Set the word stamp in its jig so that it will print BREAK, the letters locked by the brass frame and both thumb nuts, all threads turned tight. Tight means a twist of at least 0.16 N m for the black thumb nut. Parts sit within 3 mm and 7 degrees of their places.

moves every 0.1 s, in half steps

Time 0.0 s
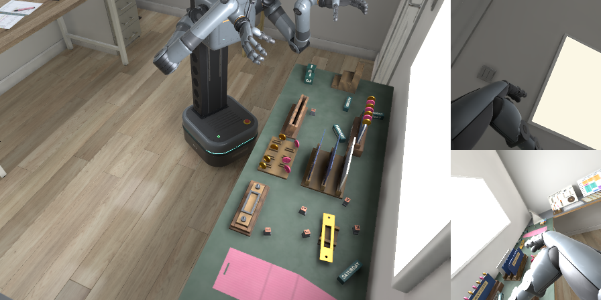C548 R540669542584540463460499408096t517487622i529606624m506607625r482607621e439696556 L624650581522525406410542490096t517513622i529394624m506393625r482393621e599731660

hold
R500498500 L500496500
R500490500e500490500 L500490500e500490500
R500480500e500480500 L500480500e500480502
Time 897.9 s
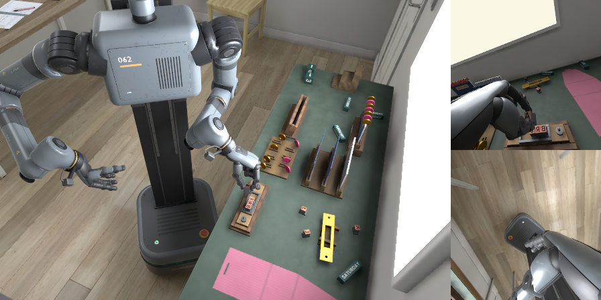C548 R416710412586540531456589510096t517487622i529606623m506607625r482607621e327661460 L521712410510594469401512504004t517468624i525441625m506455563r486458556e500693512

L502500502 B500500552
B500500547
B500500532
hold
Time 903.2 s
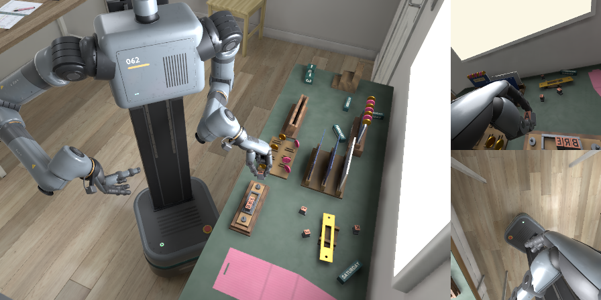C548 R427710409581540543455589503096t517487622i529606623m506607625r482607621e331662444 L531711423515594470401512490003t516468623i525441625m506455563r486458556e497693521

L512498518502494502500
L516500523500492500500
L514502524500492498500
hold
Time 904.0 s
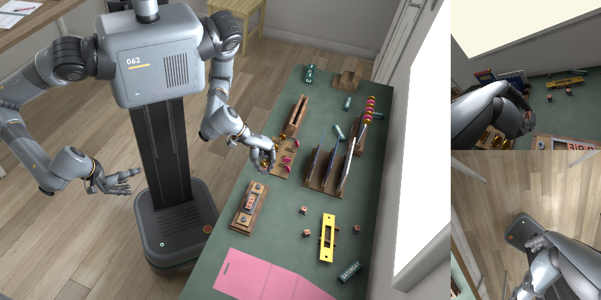C548 R427710409581540543455589503096t517487622i529606623m506607625r482607621e331662444 L534712427517594471402513485003t516468623i525441625m506455563r486458556e496692524

B500500471
B500500453
L498500498 B500500446
B500500452
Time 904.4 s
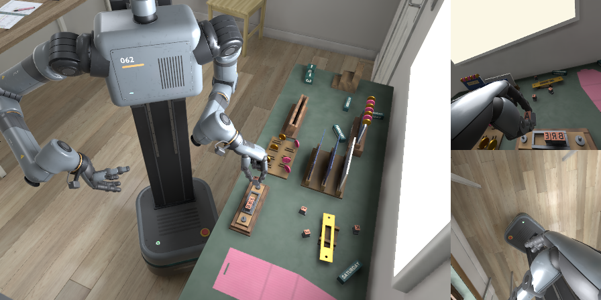C548 R417710411586540532455589509096t517487622i529606623m506607625r482607621e327662457 L525712415513594469401513498003t516468623i525441625m506455563r486458556e500692517

B500500468
L502500502
hold
hold
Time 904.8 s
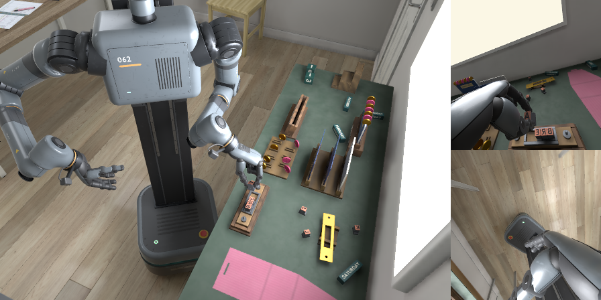C548 R414710412587540528456589511096t517487622i529606623m506607625r482607621e326661464 L522712412511594469401513502003t516468623i525441625m506455563r486458556e502692514

hold
hold
hold
hold
L500500498
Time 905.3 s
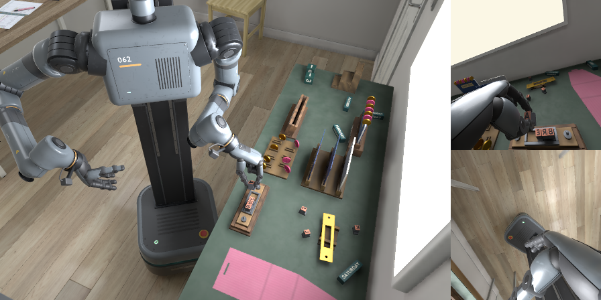C548 R414710412587540528456589511096t517487622i529606623m506607625r482607621e326662463 L522712412512594469401513502003t516468623i525441625m506455563r486458556e502692514

L492498492500504502500
L484496483500506502500
L481500478500508500500
L481504480500508500500
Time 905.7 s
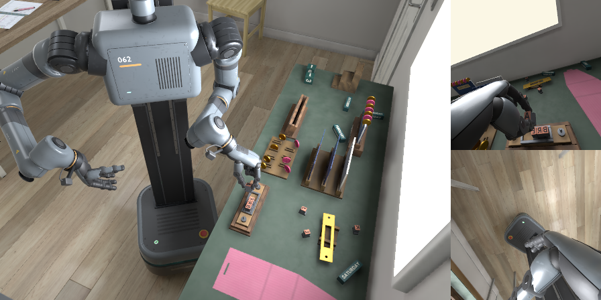C548 R414710412587540528456589511096t517487622i529606623m506607625r482607621e326662463 L520711409510594469401512506003t516468623i525441625m506455563r486458556e502693511

L489502488
L497500497498502500500
hold
hold
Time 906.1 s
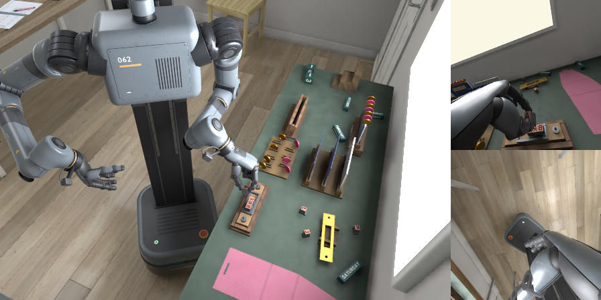C548 R414710412587540528456589511096t517487622i529606623m506607625r482607621e326662464 L518712408509594468401512508003t516468623i525441625m506455563r486458556e502693511

B500500502
B500500512
B500500529
R502500500 B500500546
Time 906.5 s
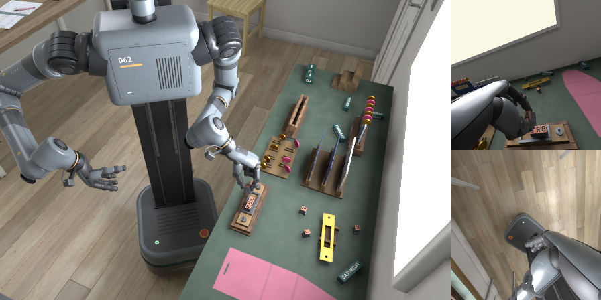C548 R417710411586540531456589509096t517487622i529606623m506607625r482607621e327661459 L521712410510594468401512504003t516468623i525441625m506455563r486458556e501693513

L502500502 B500500552
B500500547
B500500531
B500500512
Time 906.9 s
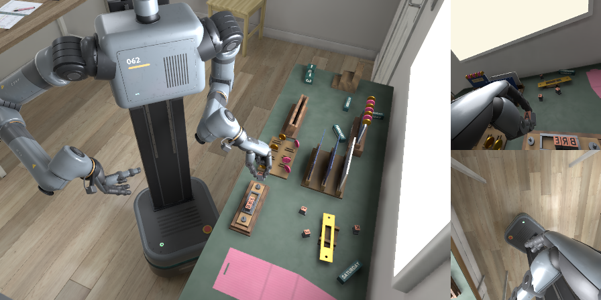C548 R428710409581540543455589503096t517487622i529606623m506607625r482607621e332662444 L531712422514594470401512491003t516468623i525441625m506455563r486458556e497693521

L498500498
hold
hold
hold
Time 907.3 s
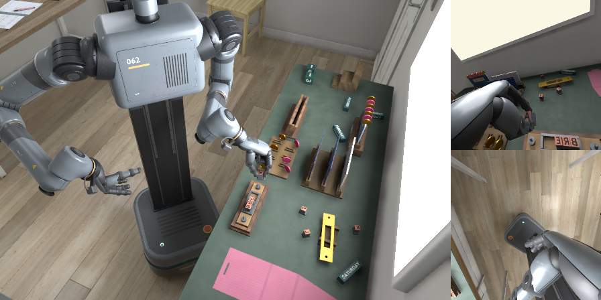C548 R427710409581540543455589503096t517487622i529606623m506607625r482607621e331662444 L530712422514594470401512491003t516468623i525441625m506455563r486458556e497693521

hold
hold
L506498509500496500500
L513496520502494500500
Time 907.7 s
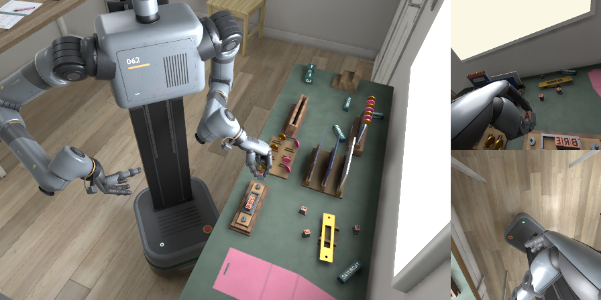C548 R427710409581540543455589503096t517487622i529606623m506607625r482607621e331662444 L531712423515594470401512490003t516468623i525441625m506455563r486458556e496693521

L516498525502492500500
L516504523500492500500
L509502514
hold
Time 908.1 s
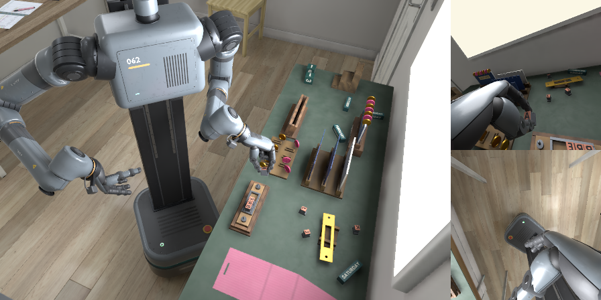C548 R427710409581540543455589503096t517487622i529606623m506607625r482607621e331662444 L534712427516594471402512485003t516468623i525441625m506455563r486458556e495692524

hold
hold
B500500495
B500500480
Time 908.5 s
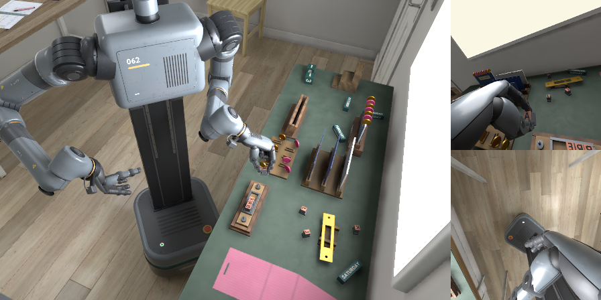C548 R427710409581540542455589504096t517487622i529606623m506607625r482607621e331662444 L533712427516594471402512486003t516468623i525441625m506455563r486458556e496692524

B500500461
R498500500 L498500498 B500500448
R496500501 B500500449
B500500459
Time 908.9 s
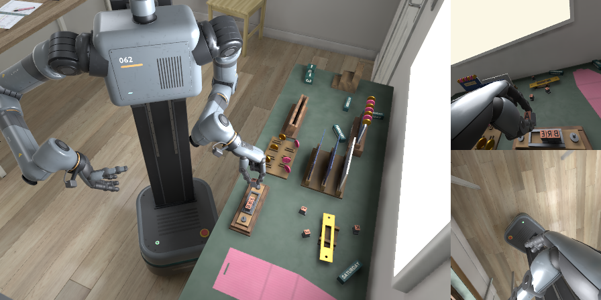C548 R415710412587540530456589510096t517487622i529606623m506607625r482607621e327661459 L523712414511594469401512500003t516468623i525441625m506455563r486458556e500692516

B500500478
hold
R504500499 L502500502
L502500502
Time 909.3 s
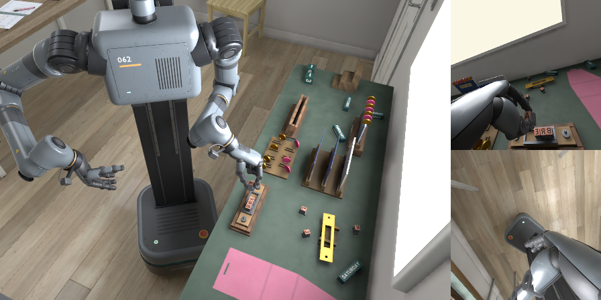C548 R414710412587540528456589511096t517487622i529606623m506607625r482607621e326662464 L522712412511594469401512503003t516468623i525441625m506455563r486458556e502692514

hold
hold
hold
L500500498
L492498492500504500500
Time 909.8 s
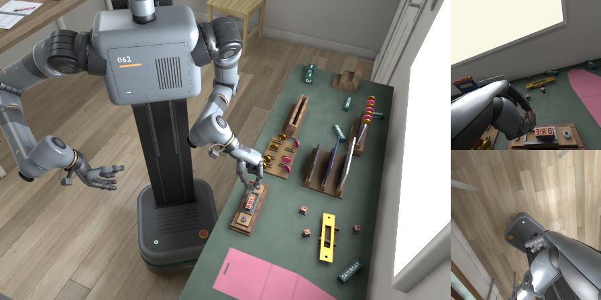C548 R414710412587540528456589511096t517487622i529606623m506607625r482607621e326662464 L522712412511594469401512502003t516468623i525441625m506455563r486458556e501692514

L484496483502506500500
L481500480500506500500
L481504480498508500500
L489502488
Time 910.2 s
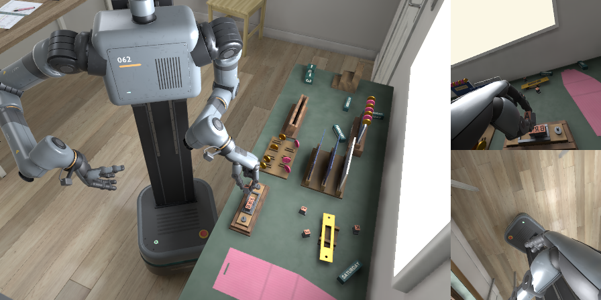C548 R414710412587540528456589511096t517487622i529606623m506607625r482607621e326662464 L518712408509594468401512508003t516468623i525441625m506455563r486458556e501693511

hold
hold
L500500500t506484495
B500500502
